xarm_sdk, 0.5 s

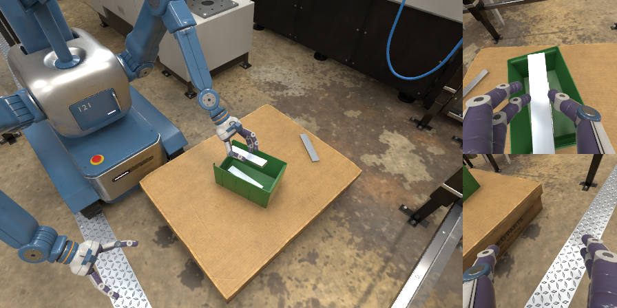R 617 -212 212, 55 50 -66, 57 -81 -13, 126, tips 0 -75 146, 12 74 147, -12 74 147. L 610 309 322, 65 16 -74, 3 -98 -18, 33, tips 0 21 147, 12 -36 147, -12 -21 150. Camera 1011 -132 1047, -46 43 -77, 68 74 0
right.set_servo_cartesian([617.2, -212.3, 212.1, -168.9, -47.4, 27.3])
right.set_gripper_position(850)
right.move_thumb(0.0, -74.9, 145.6)
right.move_index(11.5, 73.6, 146.7)
right.move_middle(-11.5, 73.6, 146.7)
left.set_servo_cartesian([610.1, 309.4, 321.6, -166.3, -40.0, -7.2])
left.set_gripper_position(221)
left.move_thumb(0.0, 21.3, 147.2)
left.move_index(11.5, -35.7, 146.6)
left.move_middle(-11.5, -21.3, 150.4)

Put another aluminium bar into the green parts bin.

right.set_servo_cartesian([617.2, -212.2, 211.8, -168.8, -47.4, 27.3])
left.set_servo_cartesian([609.8, 309.2, 211.2, -166.3, -40.1, -7.2])
left.set_gripper_position(119)
left.move_thumb(0.0, 13.1, 145.0)
left.move_index(11.5, -36.4, 146.7)
left.move_middle(-11.5, -7.2, 146.8)
